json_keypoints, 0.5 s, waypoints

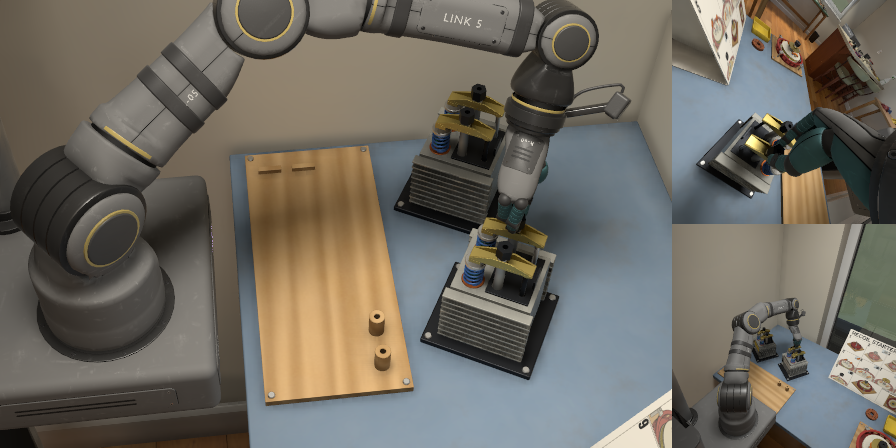R 527 41 167, 8 10 -99, -57 -81 -13, 5, tips 13 27 104, 13 51 106, 6 38 52. Base. Camera 230 -694 1071, 8 64 -77, 99 -12 0
{"arm": {"points": [517.3, 29.3, 286.5, 533.9, 51.5, 169.0, 519.3, 30.9, 165.8], "thumb": [13.5, 26.8, 104.3], "index": [12.9, 51.4, 105.6], "middle": [5.7, 38.3, 52.3]}, "base": [0.0, 0.0, 0.000]}

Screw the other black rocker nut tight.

{"arm": {"points": [511.6, 38.3, 286.5, 535.0, 43.5, 168.5, 515.6, 39.4, 166.2], "thumb": [13.4, 40.0, 100.2], "index": [15.2, 36.6, 100.5]}}
